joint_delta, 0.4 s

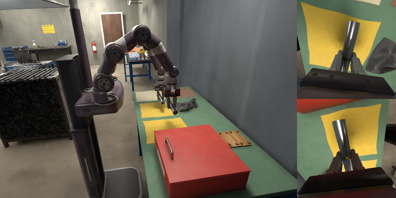R joints -8 27 23 98 1 32 -82, 444 -127 161, 0 0 -100, -100 1 0, 30. L joints -2 35 26 97 0 22 -88, 439 177 90, -1 -1 -100, 100 0 -1, 29. Torso joints 803. Base. Camera 183 -1055 631, 12 91 -40, 99 -14 -4

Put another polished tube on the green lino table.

R497496500504499499505470 L503496501504502497495471 B500501500
